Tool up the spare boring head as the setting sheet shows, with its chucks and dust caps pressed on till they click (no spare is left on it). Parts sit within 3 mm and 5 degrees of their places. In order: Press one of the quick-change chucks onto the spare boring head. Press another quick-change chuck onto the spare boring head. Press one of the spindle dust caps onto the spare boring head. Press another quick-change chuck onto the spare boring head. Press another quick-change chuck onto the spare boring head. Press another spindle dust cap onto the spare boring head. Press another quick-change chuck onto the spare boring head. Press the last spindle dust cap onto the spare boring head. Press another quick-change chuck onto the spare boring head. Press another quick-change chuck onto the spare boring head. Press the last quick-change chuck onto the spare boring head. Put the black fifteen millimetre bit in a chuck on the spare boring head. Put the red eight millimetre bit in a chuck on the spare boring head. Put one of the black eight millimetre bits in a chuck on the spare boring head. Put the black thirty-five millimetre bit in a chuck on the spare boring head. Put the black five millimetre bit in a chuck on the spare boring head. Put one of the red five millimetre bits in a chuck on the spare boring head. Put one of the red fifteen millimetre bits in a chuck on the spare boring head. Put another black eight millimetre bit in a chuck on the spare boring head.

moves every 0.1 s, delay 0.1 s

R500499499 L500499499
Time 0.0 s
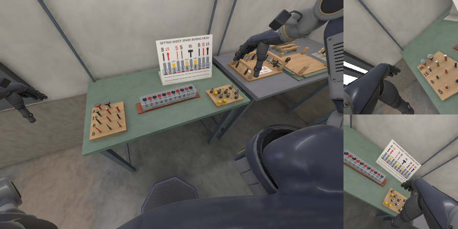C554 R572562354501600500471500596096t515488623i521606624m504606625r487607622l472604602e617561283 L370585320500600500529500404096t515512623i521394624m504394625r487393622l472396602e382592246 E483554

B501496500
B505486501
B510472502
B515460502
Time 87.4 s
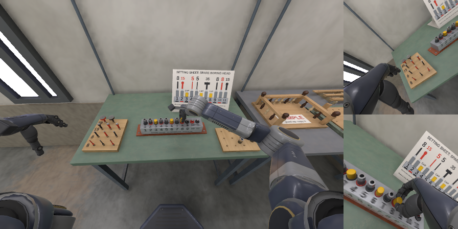C546 R516628365491600501495499600012t515533624i524560625m506561625r490543556l478542551e591586300 L390590308500600500500500400096t515512623i521394624m504394625r487393622l472396602e382598235 E500546

R502510499
Rt502519493m500493497
hold
hold
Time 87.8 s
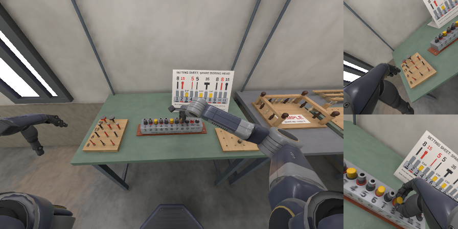C546 R516629366491600502495498600012t515533624i524560625m506560624r490543556l478542551e591588300 L390590309500600500500500400096t515512623i521394624m504394625r487393622l472396602e383598236 E500546

R502504499t502515496i498493498m500495499
R501499499t500505499i499498500m500498500
R501494499t500499500i500501500m500501500
R502487498t500498500i500502500m500502500
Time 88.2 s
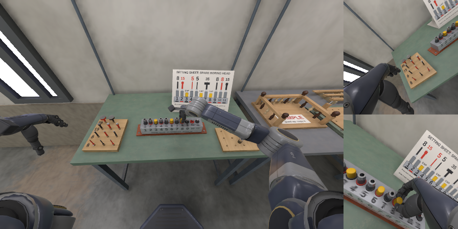C546 R516628365491600501495499600013t515532624i524560625m507561624r490543556l478542551e591587300 L390590309500600500500500400096t515512623i521394624m504394625r487393622l472396602e382598236 E500546

R507476497500500500500t500498499i500503499m500503499
R515471494t500496500i500505500m500504500e512484498
R530478489t500491500i500509500m500509501r500498504l500499501
R542489485i500508500r500499504l500498505
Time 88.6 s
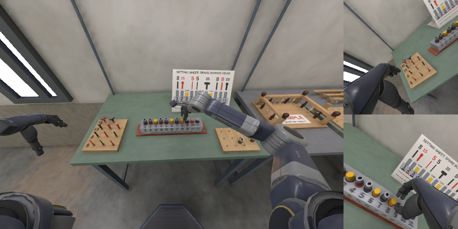C546 R519620364491600500495499600020t515529624i524564625m507564624r490543556l478542551e594583299 L390590308500600500500500400096t515512623i521394624m504394625r487393622l472396602e383598235 E500546

R548497484500500499500i500505500r500500505l500499504e532503469
R549500484r500499505l501499506e531501466
R549501483499500498500r500499505e528502464
R548502483499500498500m500501500r500499503l501499504e525503462
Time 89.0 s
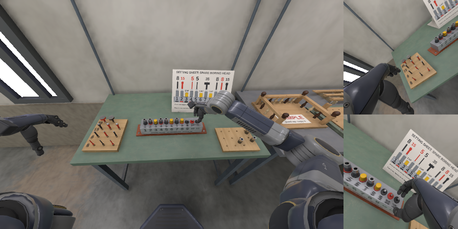C546 R538617357492600501495499600035t515522624i524572625m507571625r490541562l478540556e607584286 L390589308500600500500500400096t515512623i521394624m504394625r487393622l472396602e382598235 E500546

R548502483500500498500r500500502l500500502e522503460
R548502483500500498500l500500501e519502459
R548501484e516501459
R549501484500500498500e513500460
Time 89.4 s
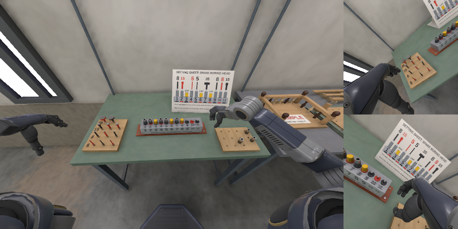C546 R560618350495600500495499600035t515521624i524572625m507572625r490541566l479539559e618585268 L390590308500600500500500400096t515512623i521394624m504394625r487393622l472396602e382598235 E500546

R549501483500500498500e510499460
R548502483500500498500
R548503484500500498500
R546505485500500498500
